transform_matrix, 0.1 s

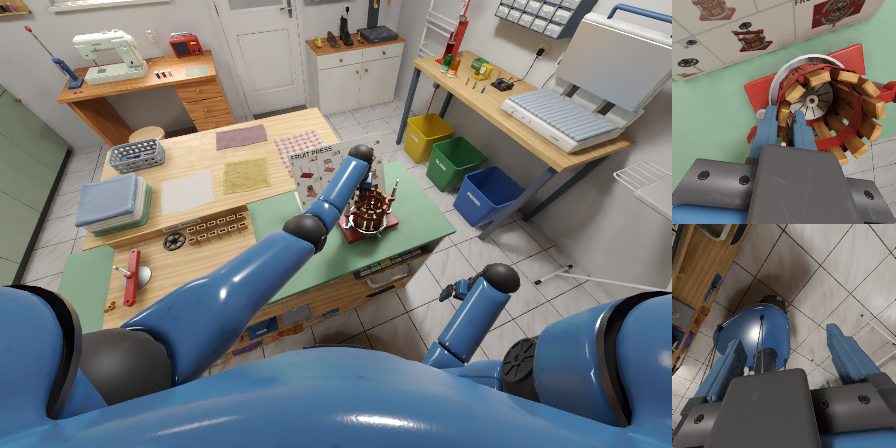R 300 -400 950, 0 0 -100, -34 -94 0, 94. L 684 -74 1034, 17 -2 -99, -9 -100 1, 19. Base. Camera 102 0 1704, 56 1 -83, 1 -100 0
right matrix: 0.940 -0.342 -0.003 0.300 -0.342 -0.940 0.002 -0.400 -0.003 -0.001 -1.000 0.950; gripper: 0.094
left matrix: 0.982 -0.090 0.169 0.684 -0.087 -0.996 -0.023 -0.074 0.170 0.007 -0.985 1.034; gripper: 0.019
base: 0.000 0.000 0.000

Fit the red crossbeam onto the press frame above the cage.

right matrix: 0.940 -0.342 -0.002 0.300 -0.342 -0.940 0.002 -0.400 -0.003 -0.001 -1.000 0.950
left matrix: 0.986 -0.063 0.152 0.682 -0.063 -0.998 -0.010 -0.061 0.152 0.000 -0.988 1.050
